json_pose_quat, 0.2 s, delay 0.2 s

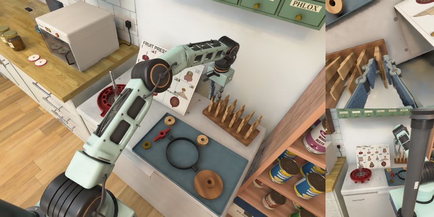R 713 -129 133, 7 -2 -100, 29 96 0, 20. Base. Camera 27 -236 815, 55 32 -77, 51 -86 1
{"arm": {"position": [0.713, -0.129, 0.133], "rotation": [0.034, 0.147, 0.989, -0.004], "gripper": 0.020}, "base": [0.000, 0.000, 0.000]}

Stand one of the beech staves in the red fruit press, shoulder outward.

{"arm": {"position": [0.713, -0.129, 0.134], "rotation": [0.034, 0.143, 0.989, -0.004], "gripper": 0.000}}
